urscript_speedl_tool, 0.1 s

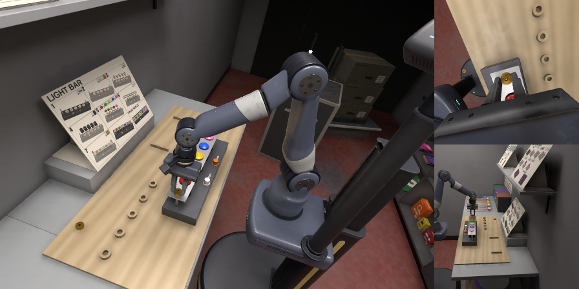R -18 648 525, -4 99 -13, -96 0 28, 24. Base. Camera 795, 11 63 77, 99 -17 0

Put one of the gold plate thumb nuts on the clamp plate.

speedl(in_tool([0.001, 0.003, 0.009, -0.02, -0.03, 0.01]), a=5)
rq_move(165)
set_base([0.000, 0.000, 0.00])
